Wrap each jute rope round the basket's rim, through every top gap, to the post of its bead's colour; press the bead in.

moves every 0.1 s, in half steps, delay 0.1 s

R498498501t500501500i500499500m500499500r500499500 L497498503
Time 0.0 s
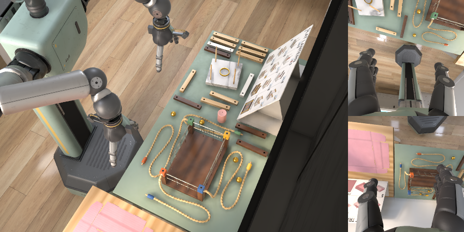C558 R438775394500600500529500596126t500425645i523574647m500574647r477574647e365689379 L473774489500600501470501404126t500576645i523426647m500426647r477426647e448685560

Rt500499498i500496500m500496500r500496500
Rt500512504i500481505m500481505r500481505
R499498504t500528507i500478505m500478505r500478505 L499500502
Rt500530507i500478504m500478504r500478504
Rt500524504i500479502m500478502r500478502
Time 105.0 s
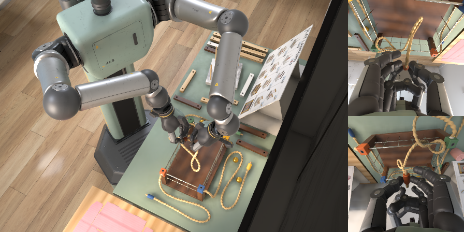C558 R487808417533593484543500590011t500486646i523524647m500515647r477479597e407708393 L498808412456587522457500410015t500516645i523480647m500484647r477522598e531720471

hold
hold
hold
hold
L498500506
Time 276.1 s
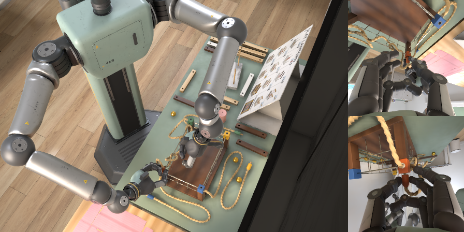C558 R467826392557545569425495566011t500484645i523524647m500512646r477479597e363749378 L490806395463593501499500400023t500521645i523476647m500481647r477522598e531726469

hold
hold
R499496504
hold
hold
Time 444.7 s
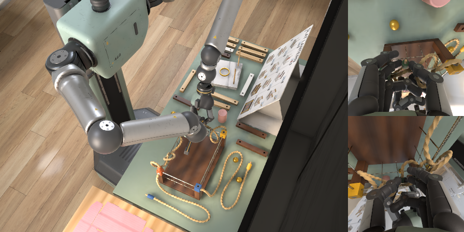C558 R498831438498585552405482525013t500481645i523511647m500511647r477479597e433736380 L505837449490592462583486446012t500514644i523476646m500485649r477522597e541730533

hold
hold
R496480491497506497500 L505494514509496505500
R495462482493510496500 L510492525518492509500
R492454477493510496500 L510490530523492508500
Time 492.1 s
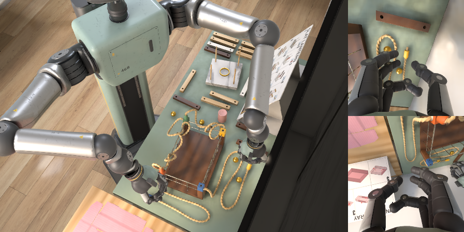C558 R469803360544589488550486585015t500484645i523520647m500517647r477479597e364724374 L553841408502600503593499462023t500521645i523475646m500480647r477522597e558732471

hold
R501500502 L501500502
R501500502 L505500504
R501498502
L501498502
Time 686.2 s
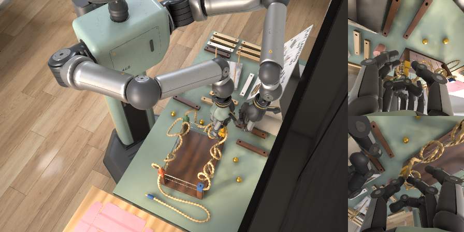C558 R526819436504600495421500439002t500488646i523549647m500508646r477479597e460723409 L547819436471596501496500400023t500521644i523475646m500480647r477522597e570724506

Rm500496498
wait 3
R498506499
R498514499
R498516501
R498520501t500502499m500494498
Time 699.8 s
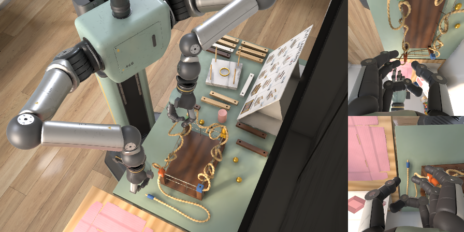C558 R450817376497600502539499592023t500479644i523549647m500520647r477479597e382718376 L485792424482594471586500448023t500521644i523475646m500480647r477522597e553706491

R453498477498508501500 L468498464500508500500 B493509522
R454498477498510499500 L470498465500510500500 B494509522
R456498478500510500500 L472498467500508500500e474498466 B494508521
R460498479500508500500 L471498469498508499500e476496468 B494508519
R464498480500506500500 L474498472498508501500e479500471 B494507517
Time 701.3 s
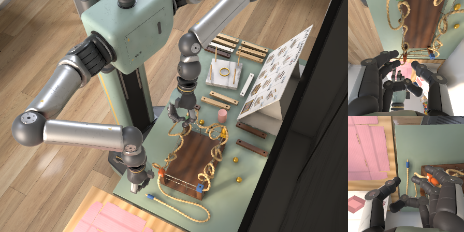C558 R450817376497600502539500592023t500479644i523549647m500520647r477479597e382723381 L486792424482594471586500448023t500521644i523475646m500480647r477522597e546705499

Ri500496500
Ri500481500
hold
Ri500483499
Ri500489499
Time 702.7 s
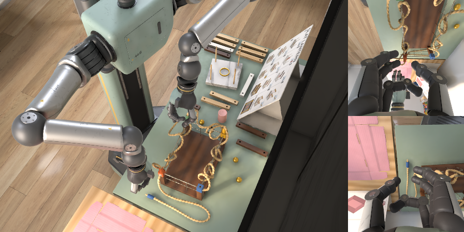C558 R450817376497600502539500592023t500479644i523524647m500520647r477479597e382723381 L486792424482594471586500448023t500521644i523475646m500480647r477522597e546705499

R515594506500508500500 L447528558495502503500
R511598505 L438534568493502502500
R507576506498502499500e524540488 L440532567493500504500e499510489
R502570507e520548489 L437536572495502505500
R500562506e513548491 L440534567495502503500
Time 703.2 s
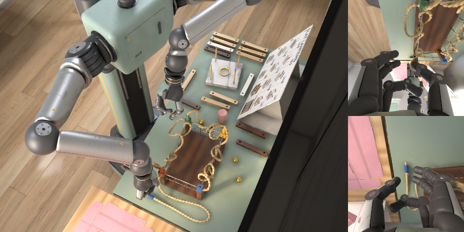C558 R452838377497600502543500590023t500479644i523524647m500520647r477479597e389731378 L472800438480592467585500448023t500521644i523475646m500480647r477522597e547708498

R499538502e505534495 L462520541
R499512502
hold
hold
hold
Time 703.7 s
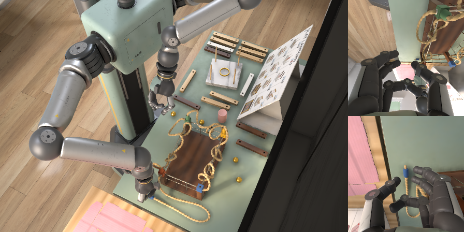C558 R452845377497600502543500590023t500479644i523524647m500520647r477479597e390738377 L465804445479591465585500447023t500521644i523475646m500480647r477522597e545709494

hold
hold
L501498504
hold
hold
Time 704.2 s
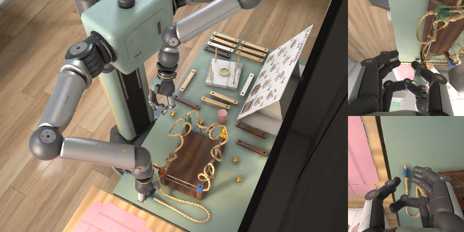C558 R452845377497600502543500590023t500479644i523524647m500520647r477479597e390738377 L466804445479591466585500447023t500521644i523475646m500480647r477522597e545709495

hold
hold
R504522501
R506544502e520534495
R503544503e516534496
R499528502e511520499 L499500502
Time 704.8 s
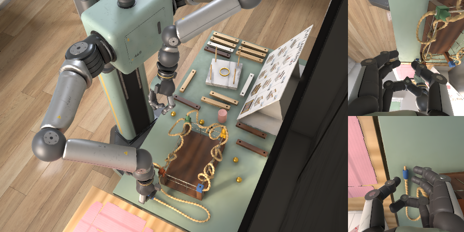C558 R453851377497600502543500590023t500479644i523524647m500520647r477479597e392742376 L466803445479591465585500447023t500521644i523475646m500480647r477522597e545709495

R499520502e509510498
R499516504e506512500
R499510504
hold
hold
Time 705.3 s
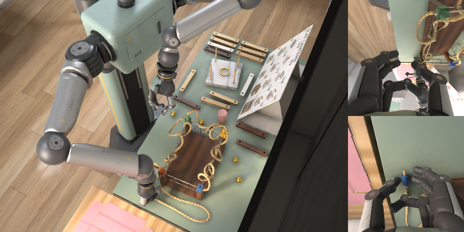C558 R453856378497600502543500590023t500479644i523524647m500520647r477479597e393745376 L466804445479591466585500447023t500521644i523475646m500480647r477522597e545709494

hold
Rt500505501m500495501
Rm500493500
Rt500504500m500493499
Rm500491498
Rm500491498
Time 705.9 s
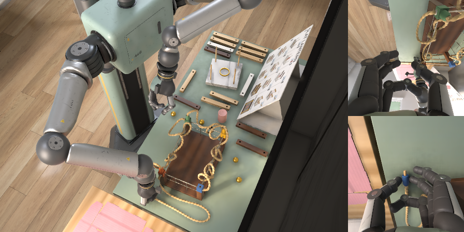C558 R453856378497600502543500590014t500482645i523524647m500514647r477479597e392745376 L466804445479591466585500447023t500521644i523475646m500480647r477522597e545709494

Rt500502500m500491498
Rt500504499m500490497
Rt500507498m500491496
Rt500509497
Rt500511497
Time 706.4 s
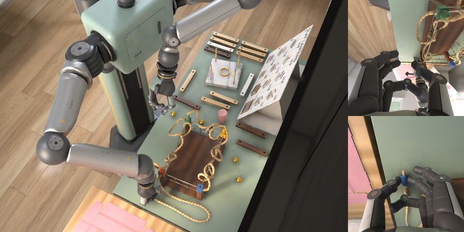C558 R453856378497600502543500590011t500481646i523524647m500510646r477479597e392745376 L466804445479591466585500447023t500521644i523475646m500480647r477522597e545709494

Rt500513496
hold
R501496502
R501488502
R501476502
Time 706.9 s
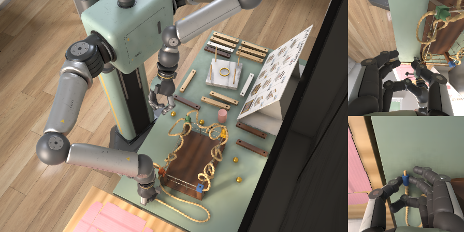C558 R453856378497600502543500590010t500485645i523524647m500513647r477479597e393745376 L466804445479591466585500447023t500521644i523475646m500480647r477522597e545709494

R501456502
R501438502
R501430502
R502432501
R501458502
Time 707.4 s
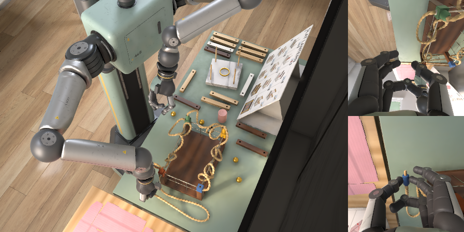C558 R453844377497600501543500590010t500485645i523524647m500513647r477479597e389740377 L466804445479591466585500447023t500521644i523475646m500480647r477522597e545709494

hold
R501498502
hold
hold
hold
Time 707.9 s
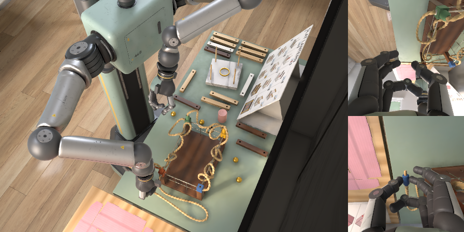C558 R454838377497600502543500590010t500485645i523524647m500513647r477479597e388738377 L466804445479591466585500447023t500521644i523475646m500480647r477522597e545709494

R509456498500492500500e508476502
R523414492500482500500e517448505
R540398484498468499500e528436505
R550406476499456498500e540440507
R564414470501440498500e555432511
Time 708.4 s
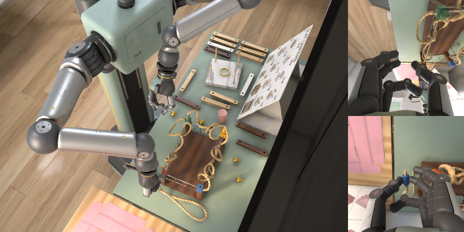C558 R460822374498600501526500596010t500485645i523524647m500513647r477479597e391729378 L466803445479591465585500447023t500521644i523475646m500480647r477522597e545709495

R575418467501426496500e565434514
R577414476499420496500e564442516
R570412486502420494500e557450518
R564408501502422494500e552450523
R560406515504424493500e549436534
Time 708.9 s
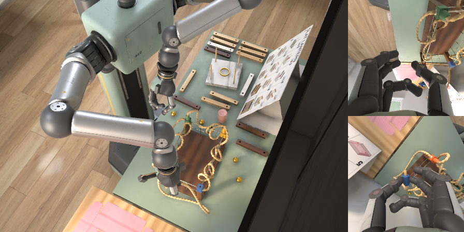C558 R479799367502600502459499591010t500485645i523524647m500513647r477479597e406713382 L466804445479591466585500447023t500521644i523475646m500480647r477522597e545709494

R552404531504434493500e541432540
R544402545504446493500e533442538
R532402563505456495500e521440543
R524406573507466496500e514438545
R520404584507474496500e507440550
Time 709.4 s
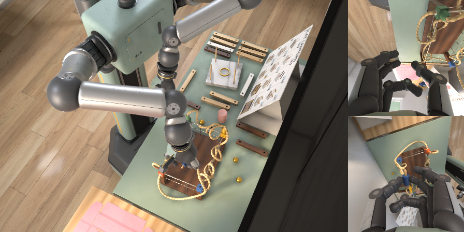C558 R491773378505600508418499558010t500485645i523524647m500513647r477479597e415696392 L466804445479591466585500447023t500521644i523475646m500480647r477522597e545709495

R519402590507478496500e505440555
R516402592507480496500e507446556
R516402594507480496500e510452555
R516404592509480496500e512450563
R514410585509480496500e513452566
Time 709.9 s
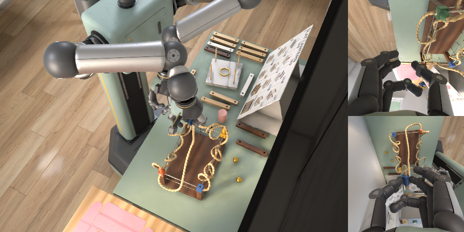C558 R497745405507598517407500538010t500485645i523524647m500513647r477479597e416677410 L466804445479591466585500447023t500521644i523475646m500480647r477522597e545709494

R508444552505488497500
R503482519
R499498502
hold
hold
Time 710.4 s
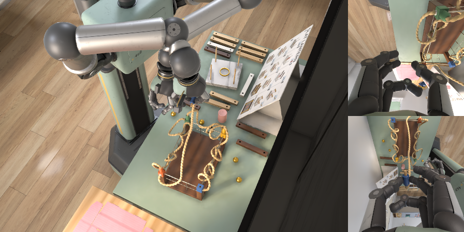C558 R498738411507598520406500533010t500485645i523524647m500513647r477479597e416674415 L466804445479591466585500447023t500521644i523475646m500480647r477522597e545709494

hold
hold
hold
R497500503
hold
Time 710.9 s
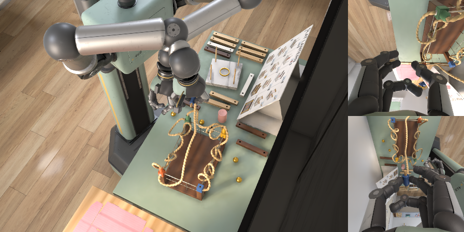C558 R498738411507598520406500533010t500485645i523524647m500513647r477479597e416674415 L466804445479591465585500447023t500521644i523475646m500480647r477522597e545709494

hold
hold
hold
hold
hold
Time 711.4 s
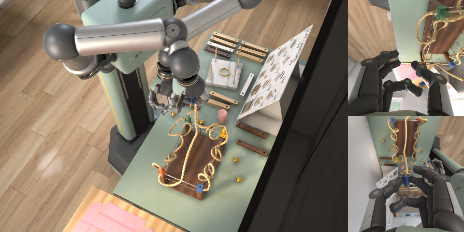C558 R498738411507598520406500533010t500485645i523524647m500513647r477479597e416674415 L466804445479591466585500447023t500521644i523475646m500480647r477522597e545709494

hold
hold
hold
hold
hold
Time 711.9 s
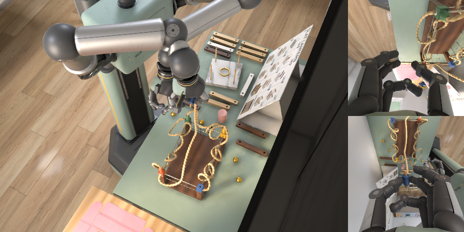C558 R498738411507598520406500533010t500485645i523524647m500513647r477479597e416674415 L466804445479591466585500447023t500521644i523475646m500480647r477522597e545709494

hold
hold
hold
hold
hold
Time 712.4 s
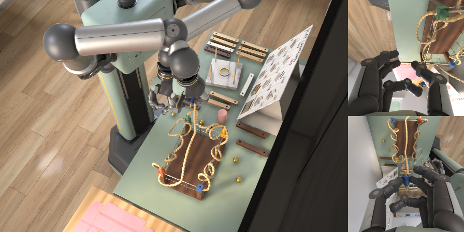C558 R498738411507598520406500533010t500485645i523524647m500513647r477479597e416674415 L466804445479591466585500447023t500521644i523475646m500480647r477522597e545709494

hold
hold
hold
R510514548504498499500
R520532595507494498500
R523538612507494498500
